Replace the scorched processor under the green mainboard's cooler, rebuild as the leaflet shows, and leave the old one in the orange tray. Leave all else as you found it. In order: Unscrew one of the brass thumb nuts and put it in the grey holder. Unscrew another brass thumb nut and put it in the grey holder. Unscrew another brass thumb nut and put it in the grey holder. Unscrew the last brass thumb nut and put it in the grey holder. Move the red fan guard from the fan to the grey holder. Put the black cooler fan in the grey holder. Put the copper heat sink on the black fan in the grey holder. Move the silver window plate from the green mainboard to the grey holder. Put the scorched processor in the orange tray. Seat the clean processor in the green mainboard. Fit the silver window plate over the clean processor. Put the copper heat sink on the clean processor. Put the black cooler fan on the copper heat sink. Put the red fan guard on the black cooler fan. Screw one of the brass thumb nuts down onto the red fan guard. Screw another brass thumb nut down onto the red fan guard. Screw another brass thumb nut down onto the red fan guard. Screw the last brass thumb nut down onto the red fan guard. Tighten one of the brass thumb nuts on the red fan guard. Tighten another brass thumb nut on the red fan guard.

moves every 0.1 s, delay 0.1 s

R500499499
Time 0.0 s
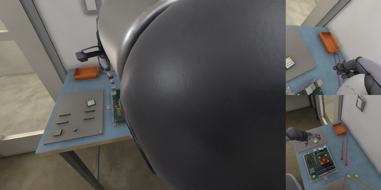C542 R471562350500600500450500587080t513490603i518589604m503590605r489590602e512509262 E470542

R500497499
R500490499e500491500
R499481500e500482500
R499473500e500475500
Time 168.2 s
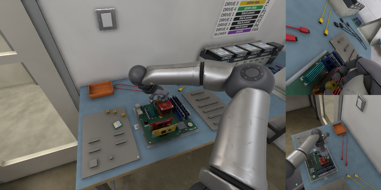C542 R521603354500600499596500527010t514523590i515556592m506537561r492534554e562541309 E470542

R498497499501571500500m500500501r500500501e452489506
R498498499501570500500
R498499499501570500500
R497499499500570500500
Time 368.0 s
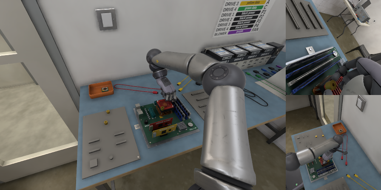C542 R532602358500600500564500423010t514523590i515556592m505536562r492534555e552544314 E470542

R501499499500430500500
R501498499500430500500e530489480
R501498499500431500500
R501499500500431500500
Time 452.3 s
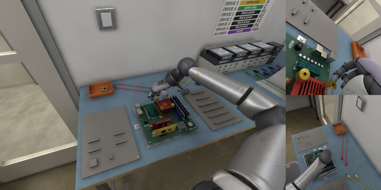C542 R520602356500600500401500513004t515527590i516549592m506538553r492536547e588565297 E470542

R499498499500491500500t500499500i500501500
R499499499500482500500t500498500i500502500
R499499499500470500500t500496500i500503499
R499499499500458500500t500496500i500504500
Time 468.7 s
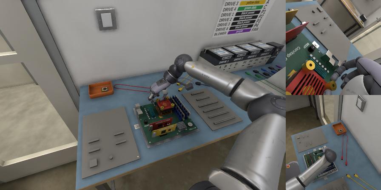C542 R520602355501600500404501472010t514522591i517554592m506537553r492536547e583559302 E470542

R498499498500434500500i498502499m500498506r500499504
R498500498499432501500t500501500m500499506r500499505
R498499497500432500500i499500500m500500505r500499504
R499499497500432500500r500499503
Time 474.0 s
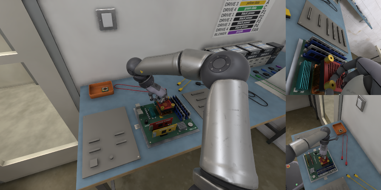C542 R521602354501600500593499462004t514526590i517548592m506538553r492536547e546535311 E470542

R498500502501568501500
R499500502501568501500
R500500502501569501500
R500500502501569501500e536512498
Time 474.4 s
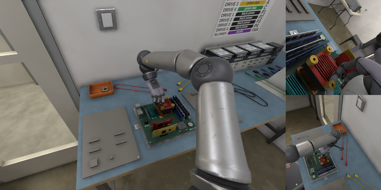C542 R520602354501600500535500406004t514526590i517548592m506538553r492536547e544541314 E470542

R501500502500569501500e552519494
R501500502500569501500e564525488
R502500502500569501500e567525480
R502499502501569501500
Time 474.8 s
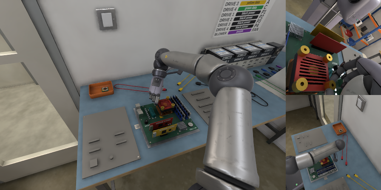C542 R519602355501600500454500411004t514526590i517548592m506538553r492536547e559546313 E470542

R502500501501567501500e561524467
R502500500501561501500e553531469
R501500500501552502500e544539473
R501499499501540502500e530539482
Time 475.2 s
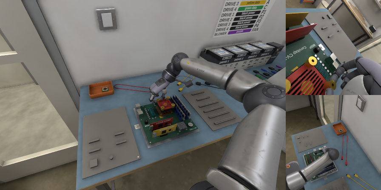C542 R520602356502600499404502473004t514527590i517549592m506538553r492536547e580554303 E470542

R501499499501528502500t504509496i500490494
R500499499501516501500
hold
hold
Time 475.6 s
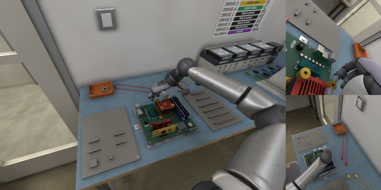C542 R520602356501600500401501512004t515527590i515549592m506538553r492536547e588565298 E470542

hold
R500498499t502507497i501493496
R500498499500498500500t501502499i501497499
R500498499500491500500t500499500i500501500
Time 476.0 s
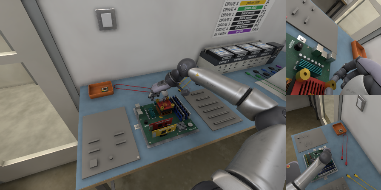C542 R520602356501600500401501513004t515527590i515549592m506538553r492536547e588565297 E470542

R499498499500482500500t500498500i500502500
R499498499500469500500t500496500i500503499
R499499499500458500500t500495501i500504499
R499499498500447500500t500498500
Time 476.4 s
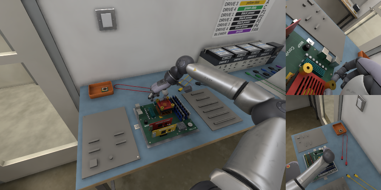C542 R520602356501600500401501487009t515523590i515552592m506538553r492536547e585561300 E470542

R498499498500439501500i499502500
R498499498499434501500i499502500m500499502r500499502
R497500498499432501500t500501500m500499505r500499504
R498500498500432500500m500499506r500499504
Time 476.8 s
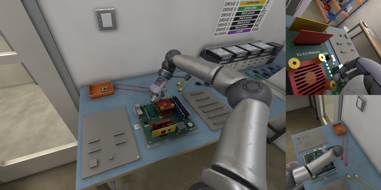C542 R520602355500600500436500423011t515522590i514555591m506537554r492535548e570553310 E470542

R499499497500432500500m500500505r500499505
R500499497500432500500m499500504r500499505
R501499498500432500500m499500503e471488504
R501499498500432499500e475477497
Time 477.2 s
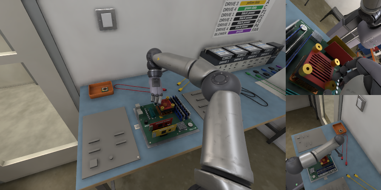C542 R520602354500600500514500401011t515523591i514556591m505536561r492534554e554551316 E470542

R501498498500432499500m500500501e478465489
R501498498500433500500e485461484
R502498499500433500500
R502499499500433500500
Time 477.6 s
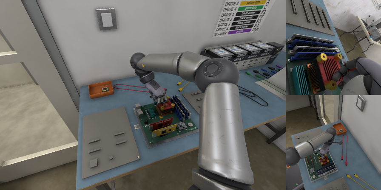C542 R520602354500600500583500444011t515523591i514556591m505536562r492534555e547541314 E470542

R502499500500432500500
R501499500500432500500
R500499500500432500500
R500499500500433500500
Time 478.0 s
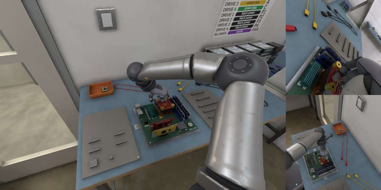C542 R521602355500600500597500525011t515523591i514556591m505536562r492534555e554535308 E470542

R500499500500433500500
R499499500500432500500e563540481
R497499500500432500500e567570484
R497499500500432500500e558592486
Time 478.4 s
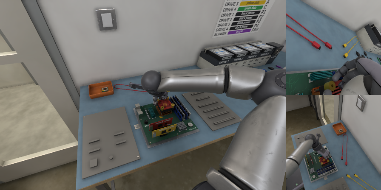C542 R521602355500600499546501589011t515523591i514556591m505536562r492534555e574540301 E470542

R499499501501434500500
R501500501501441500500
R501500501501449500500
R499499501501461500500
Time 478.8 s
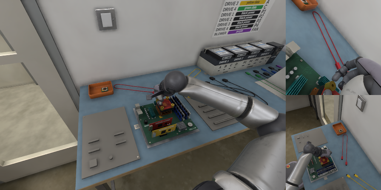C542 R520602355500600499471501596011t515523591i514556591m505536562r492534555e590569295 E470542

R499500501501473500500
R499499500500485500500
hold
hold
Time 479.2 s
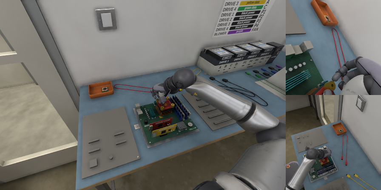C542 R520602356500600500442500582011t515523591i514556591m505536562r492534555e592576293 E470542

hold
R500501499t500504500i501496500
Rt500505500i501495500
R499501499500501499500
Rt499499500i500495500
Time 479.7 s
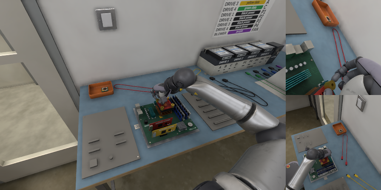C542 R520602356500600500442500581006t515526591i515553592m505536562r492534555e592576293 E470542

R499500500t499497500i500495500
R499500500500502500500i500499500
R500500500500509500500t501505497i501496497m500500499r500500499
R500500499501518500500t502511495i502491494m500500498r500500498
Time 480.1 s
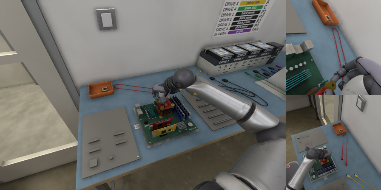C542 R520602356500600500443501582006t514524591i515550592m505536562r492534555e592575293 E470542

R500499498500531500500t502514493i503488492m500500497r500500497
R500499498500542500500t501512494i502489493m500500497e492476510
R500499498500553500500t502513494i503487493m500500497r500500498
R499499498501561500500t501513494m500500497r500500498e472452523
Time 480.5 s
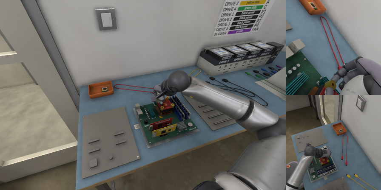C542 R521602355500600499472501596003t515527590i515549591m505536559r492534552e591571295 E470542

R499499498501566500500r500500498
R499499498501568500500m500500497r500500498
R499500498501569500500
R499500498500568499500m500500498r500501498e443461522
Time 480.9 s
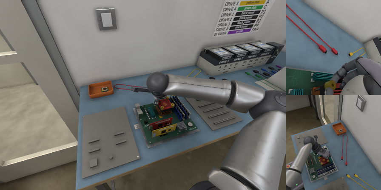C542 R521602355500600499548501588003t514527590i515549591m505536556r492534550e579553303 E470542

R498500498500568499500e438459514
R498500499500568499500e436459507
R498500499501569500500m500501499r500501499e440469504
R498500499501569500500e448483504
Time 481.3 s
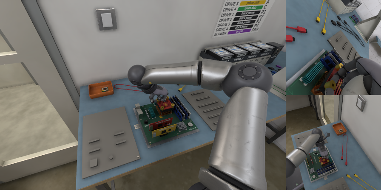C542 R521602354501600499597499523003t514527590i515549591m505536554r492535548e558539309 E470542

R498500500501569500500
R498500500501568500500
R499500500501568501500
R499500501501568501500
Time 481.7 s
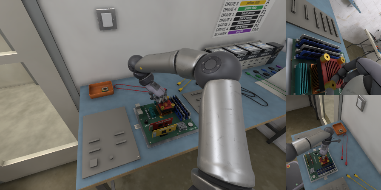C542 R520602354501600500582499442004t514527590i515549591m505537553r492536548e543537312 E470542

R499500501501568501500
R499500501501569500500
R499500501501569501500e540515499
R500500502500568501500e555522495
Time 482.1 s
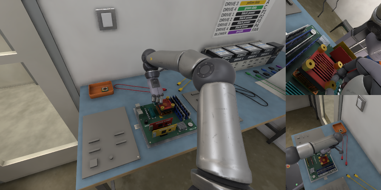C542 R520602354501600500512500401003t513527590i515549591m505537553r492536548e546541314 E470542

R500500501500561501500e560526490
R501500501500554501500
R501499501501548501500
R501499501501544501500e540510480
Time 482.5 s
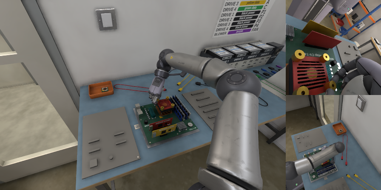C542 R519602355502600499441500420003t513527590i515549591m505537553r492536548e564548312 E470542

R501499501501541501500
R501500501501539501500e535516480
R501500501501536501500
R501500500501533501500e529524483
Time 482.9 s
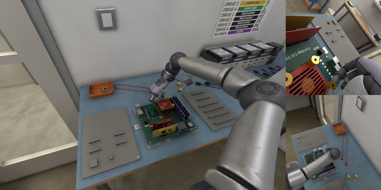C542 R520602355501600499409501459003t512527590i515549591m505537553r492536548e577552305 E470542

R501499500501530501500
R501499500501527501500e521527487
R500499500501523500500e516526490
R500499500501518500500t505513493r499501499
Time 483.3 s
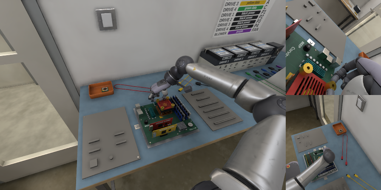C542 R520602355501600499400501496003t512527590i515549591m505537553r492536548e586559299 E470542

R500499500501511500500
R500499500501506501500
hold
hold
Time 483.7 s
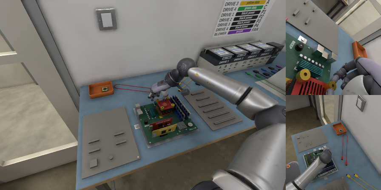C542 R520602355501600499401501513003t512527590i515549591m505537553r491536547e588564298 E470542

hold
Rt502507497i501493496
R500499499500499500500t499500500i500499500
Rt500498500i500501500
Rt500497500i500503500
